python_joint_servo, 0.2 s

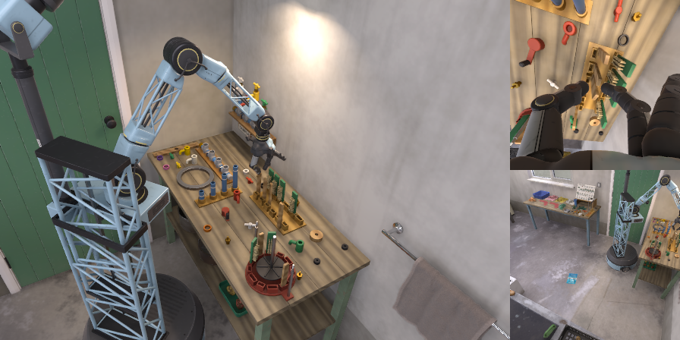R joints 29 30 -10 109 10 38 -22, 572 -379 225, 6 -2 -100, 92 -39 7, 21, tips 0 -23 175, 30 122 159, 0 21 178, -30 125 157. Torso joints 527. Base. Camera -801 -874 1291, 75 29 -59, 39 -92 5
arm.servo_j([0.508, 0.519, -0.174, 1.910, 0.170, 0.661, -0.386])
arm.gripper.move(0.021)
arm.move_thumb(0.000, -0.023, 0.175)
arm.move_index(0.030, 0.122, 0.159)
arm.move_middle(0.000, 0.021, 0.178)
arm.move_ring(-0.030, 0.125, 0.157)
torso.move(0.527)
base.move(0.000, 0.000, 0.000)

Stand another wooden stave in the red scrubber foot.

arm.servo_j([0.440, 0.561, -0.189, 1.873, 0.185, 0.655, -0.266])
arm.move_index(0.030, 0.126, 0.156)
